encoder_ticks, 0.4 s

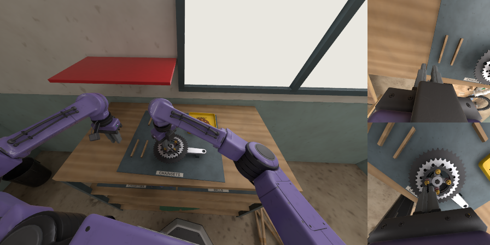R joints 80 -13 106 70 -59 -129 -114, 428 168 118, 0 1 -100, 87 -48 0, 4. L joints 95 92 91 120 -47 -118 75, 398 406 123, 0 0 -100, 13 -99 0, 16. Torso joints 730. Base. Head 13 46. Camera 129 18 597, 68 15 -72, 22 -98 0
2960,1895,3254,2841,1374,575,746,4,3132,3091,3084,3410,1508,709,2905,16,730,0,0,2048,2191,2569

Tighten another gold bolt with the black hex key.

2937,1887,3273,2838,1361,547,506,0,3132,3091,3084,3410,1509,708,2906,16,729,0,0,2048,2190,2570
